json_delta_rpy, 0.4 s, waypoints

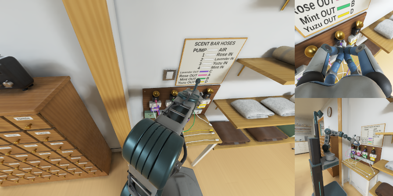R 483 -194 383, 64 -54 -54, -75 -30 -59, 5, tips 0 -15 156, 15 0 156, 0 9 158, -9 0 158. Base. Camera 23 154 810, 75 -8 -66, -11 -99 0

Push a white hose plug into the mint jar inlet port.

{"arm": {"position": {"x": -5.5, "y": 40.9, "z": -40.0}, "rotation": {"roll": 6.1, "pitch": 9.8, "yaw": 14.0}, "grip": 0.00, "thumb": {"thumb_x": 0.0, "thumb_y": 27.9, "thumb_z": -19.4}, "index": {"index_x": -40.1, "index_y": 0.0, "index_z": -33.0}, "middle": {"middle_x": 0.0, "middle_y": -43.5, "middle_z": -40.6}, "ring": {"ring_x": 44.2, "ring_y": 0.0, "ring_z": -40.1}}, "base": {"forward": -0.2, "left": 0.0, "turn_left": 0.0}}
